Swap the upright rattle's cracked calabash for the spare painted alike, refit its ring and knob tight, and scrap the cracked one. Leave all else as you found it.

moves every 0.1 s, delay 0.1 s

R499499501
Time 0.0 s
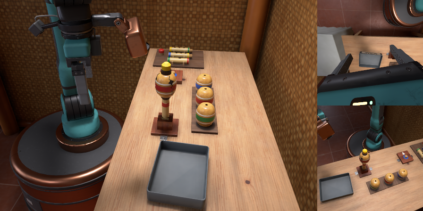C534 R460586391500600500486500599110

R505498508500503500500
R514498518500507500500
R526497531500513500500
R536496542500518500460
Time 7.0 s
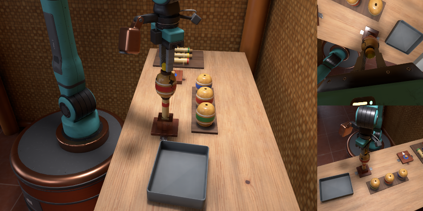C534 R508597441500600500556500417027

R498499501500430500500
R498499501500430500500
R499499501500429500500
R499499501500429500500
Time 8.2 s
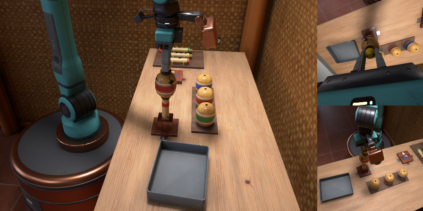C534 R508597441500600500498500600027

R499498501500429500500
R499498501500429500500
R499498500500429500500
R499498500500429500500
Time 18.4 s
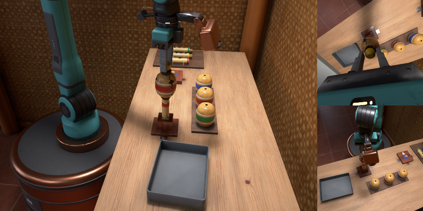C534 R508597441500600500546500589036

R499498501499571500500
R499499501499571500500
R499499501500571500500
R499499501500571500500
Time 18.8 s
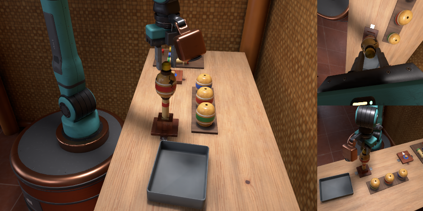C534 R508597441500600500596500526036

R499499501500571500500
R499499501500571500500
R499498501500570500500
R499498501500570500500
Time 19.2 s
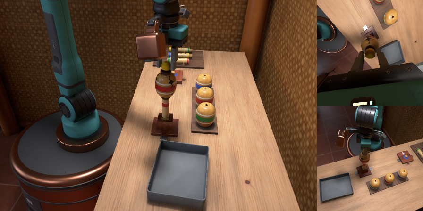C534 R508597441500600500585500447036

R499498501500571500500
R498499500500571500500
R498499500500571500500
R499499501501567500500
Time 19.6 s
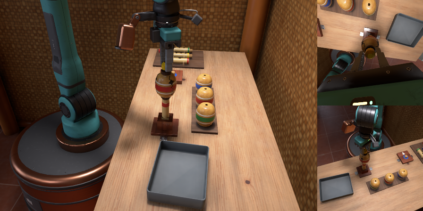C534 R508597441500600500518499402036

R499499501501548500500
hold
R499499501500509500500
R499498501500502500464
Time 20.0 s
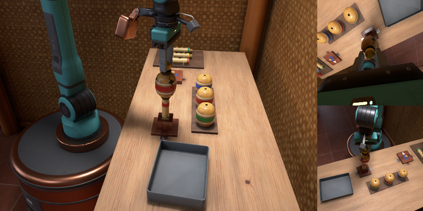C534 R508597441500600500458500409036

hold
hold
hold
R499499501500496500500
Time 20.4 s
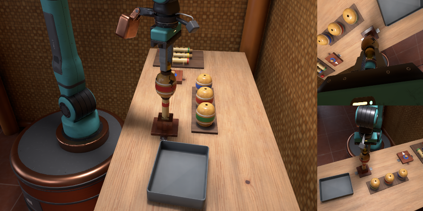C534 R508597441500600500457500410027

R499499501500477500500
R499498501500455500500
R499498501500439500500
R499498501500432500500
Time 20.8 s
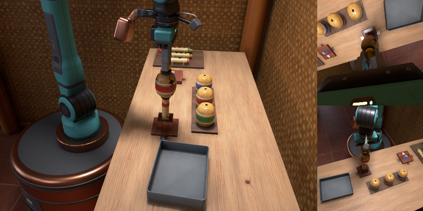C534 R508597441500600500487500401027

R498498501500430500500
R498498501500429500500
R499498501500429500500
R499498501500429500500
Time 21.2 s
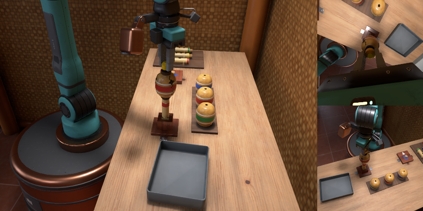C534 R508597441500600500563500422027

R499498501500429500500
R498498501500429500500
R498498501500429499500
R498498501500429499500
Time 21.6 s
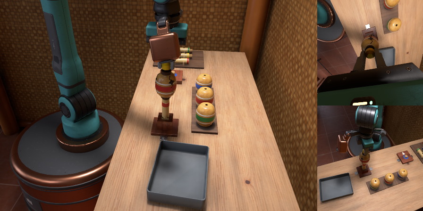C534 R508597441500600500600500504027

R499498501500429500500
R499498501500429500500
R499498501500429500500
R499498500500429500500
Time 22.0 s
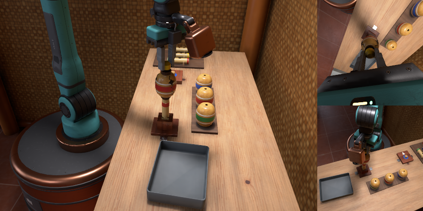C534 R508597441500600500572500569027

R499498500500429500500
R499498500500429500500
R499498501500429500500
R498498501500429500500
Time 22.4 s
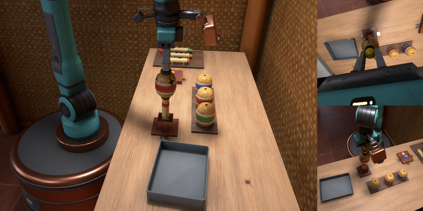C534 R508597441500600500498500600027

R498498501500429500500
R499498501500430500500
R499498501500430500500
R499498500500429500500
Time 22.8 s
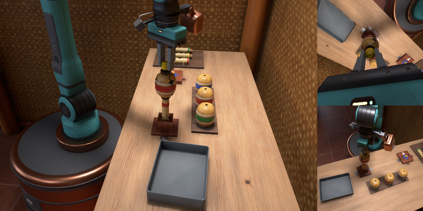C534 R508597441500600500419500558027

R499498500500429500500
R499498500500429500500
R499498501500429500500
R499498501500433500510
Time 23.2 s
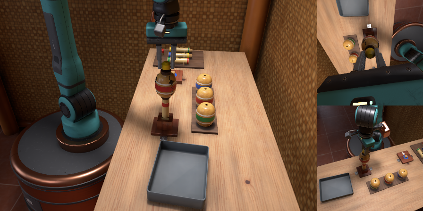C534 R508597441500600500402500479027

R499498501500452500509
R499498501500474500500
hold
hold
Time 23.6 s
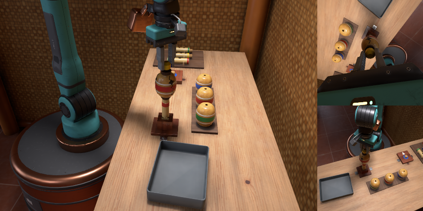C534 R508596441500600500419500441027

hold
R499499501
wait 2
R499499501499523500500
R499499501500546500500
